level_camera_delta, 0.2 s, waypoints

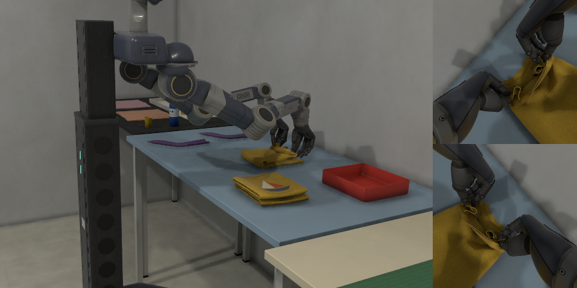R 324 520 1900, -26 96 -8, 64 24 73, 0, tips 15 43 124, 25 54 126, 4 54 124, -13 53 122, -29 55 110. L 261 523 2023, -21 96 -16, -96 -24 -14, 0, tips 16 -41 125, 22 -54 126, 4 -55 125, -13 -51 122, -29 -54 110. Base. Camera 564, 1 25 97, 100 -2 0

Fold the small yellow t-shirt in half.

R502499501502500499533t500476501i497518500m500516501r500518500l501517500 L502499500500500500535t500522499i500481499m500482501r500483501l501483500 B500499500
